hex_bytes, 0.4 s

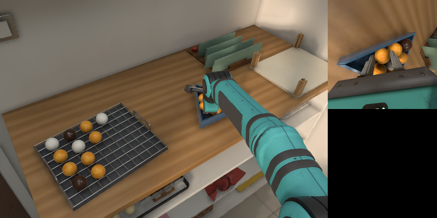R 182 740 806, -1 87 50, -3 -50 86, 42. Camera 781, 1 69 73, 100 -2 0

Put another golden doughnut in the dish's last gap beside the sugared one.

7FE7FB8067F57F3809900
